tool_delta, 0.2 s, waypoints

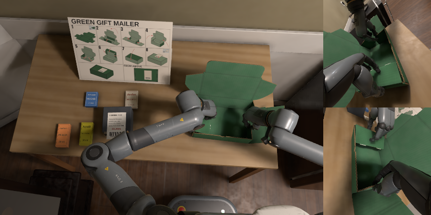R 349 1154 343, 12 99 -11, -66 17 73, 0, tips 16 40 123, 24 50 123, 6 45 64, -14 43 56. L 147 1133 376, -17 98 5, -96 -15 -22, 27, tips 13 -13 124, 25 -68 123, 6 -44 68, -13 -41 60. Base. Camera 1213, -1 94 35, 100 2 0

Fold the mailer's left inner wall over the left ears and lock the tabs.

R498499501500500500500t511522491i499487493m500500500r500500500 L500499509496500500484t505475496i499511498m500500498r500499498
